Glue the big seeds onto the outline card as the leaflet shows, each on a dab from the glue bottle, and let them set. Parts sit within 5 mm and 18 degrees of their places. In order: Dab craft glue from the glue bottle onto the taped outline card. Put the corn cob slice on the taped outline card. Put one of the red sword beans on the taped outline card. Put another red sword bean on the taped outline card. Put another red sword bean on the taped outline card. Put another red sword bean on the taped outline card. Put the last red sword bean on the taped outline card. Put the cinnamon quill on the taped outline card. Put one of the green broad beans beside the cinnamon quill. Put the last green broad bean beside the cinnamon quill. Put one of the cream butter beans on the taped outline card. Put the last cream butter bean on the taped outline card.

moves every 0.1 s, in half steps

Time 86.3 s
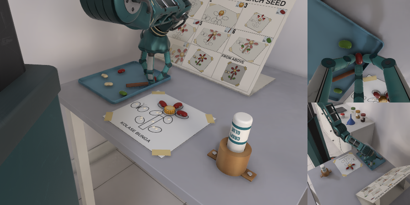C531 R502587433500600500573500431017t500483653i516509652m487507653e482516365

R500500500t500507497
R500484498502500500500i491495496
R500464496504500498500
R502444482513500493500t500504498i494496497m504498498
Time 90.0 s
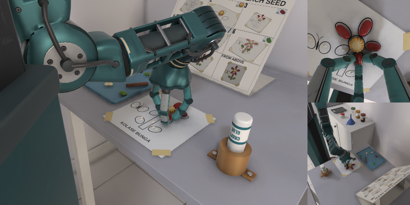C531 R511588379500600500569500428018t500482652i516509652m487508652e468530330

Rt500498500i502501500m498501500
Rt500495500i504502500m496502500
Ri504502500
Rt500496500m498501500
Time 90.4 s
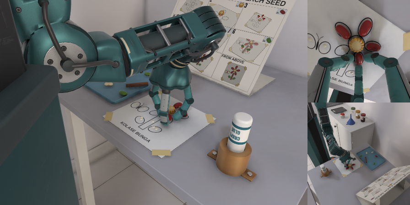C531 R511588379500600500569500428025t500478652i519511652m484509652e468530330

Ri501501500
Rt500499500
Rt500501500
R500498500
R500496500
R500492500i499500500m497501500
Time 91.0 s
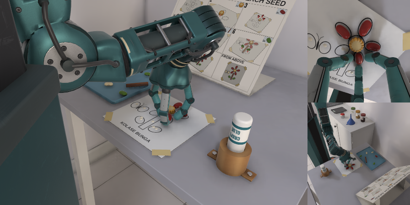C531 R511587379500600500569500428027t500477652i520512652m483510652e468530330

R498482500
R496466504502502498500
R488448517510504495500
R481440530519506492500
